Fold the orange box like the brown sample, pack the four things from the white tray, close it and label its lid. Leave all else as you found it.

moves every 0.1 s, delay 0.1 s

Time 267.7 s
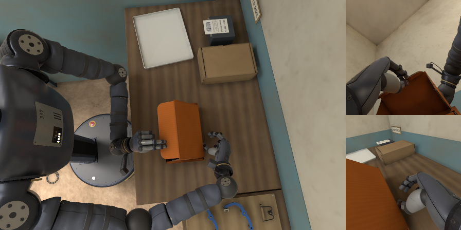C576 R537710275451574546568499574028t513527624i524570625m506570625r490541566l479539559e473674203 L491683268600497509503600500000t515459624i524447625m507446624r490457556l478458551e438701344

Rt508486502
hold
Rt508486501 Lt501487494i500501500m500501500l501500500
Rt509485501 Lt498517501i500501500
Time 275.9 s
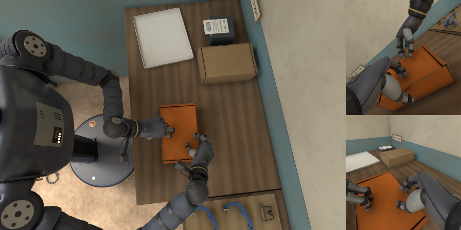C576 R520699272467580550573489567025t514526625i524566626m506567626r490541566l479539559e460678180 L492702279534594503406534492051t514498625i524433625m506432626r490460566l478461559e429708340

R497487476497489492500t500504500i500494500m500495500 L506477527500500497500t500487500e508492519
R498492474496487491500t500505500i500493500m500494500 L509486542501500496500t500487500e497495536
R497496473495486490500t500505500i500493500m500494500 L511494551501500496500t500495500e488497545
R497495473495486490500t500505500i500493500m500495500 L511496553500500495500t500491499i499504499m500504498r500500499l501499499e483496548
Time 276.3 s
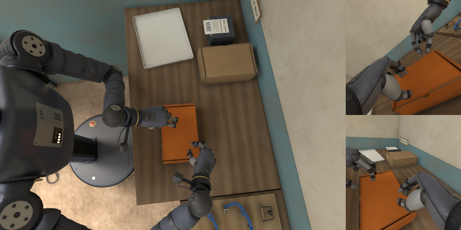C576 R519693263469586541561485577012t515532625i524559626m506560626r490541566l479539559e460674176 L495692290537593503407537492039t515485625i524430625m506430626r490460566l478461560e432705347

R496496472495486490500t500506499i500494499m500494499 L510497552500500495500t500496500i500499500m500499500r500499500l501500500e479495548
R496495472496487490500t500506500m500494500 L510496551501500495500t500494500i500499500m500499500r500499500e477492547
R497496473496487491500t500505500 L510497551501500495500t500492499i500502500m500502500r500500499l500500499e475489546
R497497477496489492500t500504500m500498500 L511497552500500495500t500498500i500499500m500499500r500501500l500499500e473486545
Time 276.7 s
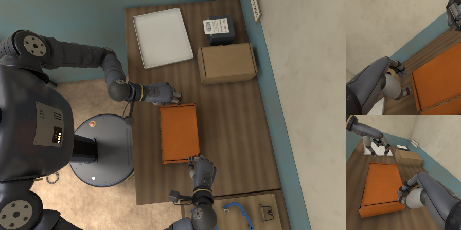C576 R518691251476592530542482589000t515539624i524551625m506553625r490541566l479539559e458670171 L500690312543590503410544493032t515478624i524431625m506431625r490459566l479461560e424703367

R498498487497493496500t501509496i498495498m499495497r500500499 L511497552500500495500i500499500l500499500e471483542
R499499496t502520491i497490496m499490494r500500497l500500498 L510497552500500495500r500500501l500500501e470481539
R500500500t501514494i498493497m499493496l501500497 L510497552501500495500e470479537
R500500500500500500500t500504499i499498499m500498499r500500497 L511498552501500495500e471477533
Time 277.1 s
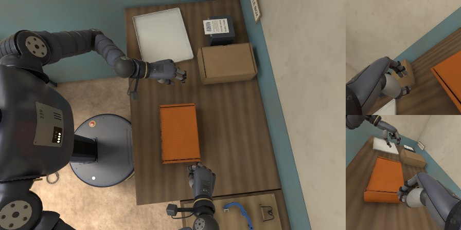C576 R517690244480595524531483594000t515543624i524550625m506550625r490541565l479539559e458668169 L505689334550587504414550493030t515475624i524430625m506430625r490460566l479460559e412696386

R500500500t500502500m500499500r500500497l501500498 L511499552500500495500e471476529
Rt500501499i499499500l500500498 L511501552500500495500e472477524
Rm500499500r500501498 L512503551500499495500e476480519
Rl500501499 L512506551501499495500
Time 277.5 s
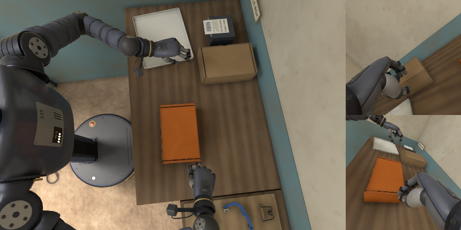C576 R517690244480595524530483594000t515542624i524551625m506550625r490541561l479539556e458668169 L510688357556583504417556494031t515476624i524430625m506430625r490460566l479461560e399685398

Ri500498499l500501499 L513509550501500494500
L513512550500500494500
L513514549500499494500
Rt500504499 L513514549501499494500
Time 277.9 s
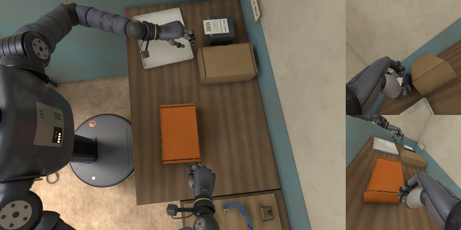C576 R517690244480595524531483594000t515541624i524550625m506550625r491542560l479540554e458668169 L515691378562578505422562494031t515476624i524430625m506430625r490460566l479461560e392679403

L513514547501499494500
L513513545501499495500
Rl500500501 L511511537500499496500
L508507528500500497500
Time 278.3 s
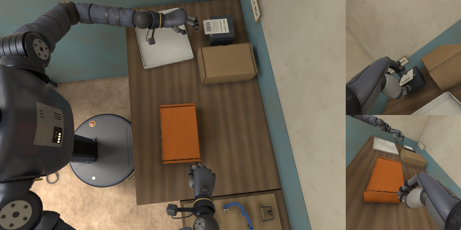C576 R517690244480595524531483594000t515542624i524550625m506550625r491542560l479540554e458668169 L521697399568573506427568493031t515476624i524430625m506430625r490460566l479461560e391679404

L504504515500500498500
hold
hold
hold
